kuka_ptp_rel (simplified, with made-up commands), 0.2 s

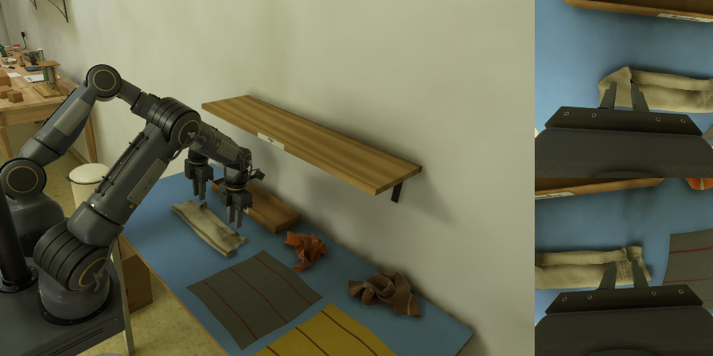R joints -20 52 -11 79 -13 55 20, 550 -102 66, -1 0 -100, 0 -100 0, 26. L joints -7 51 8 79 -31 59 31, 551 104 65, -1 0 -100, 0 -100 0, 26. Torso joints 523. Base. Camera -74 -911 784, 60 64 -48, 75 -66 6

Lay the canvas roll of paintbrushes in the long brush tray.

R: PTP_REL {A1 -0.65, A2 -1.53, A3 -0.12, A4 2.08, A5 -0.98, A6 -1.43, A7 -0.74}
R: GRIP(28.2)
L: PTP_REL {A1 -0.44, A2 -1.76, A3 0.01, A4 2.41, A5 -1.07, A6 -1.65, A7 -0.56}
L: GRIP(28.8)
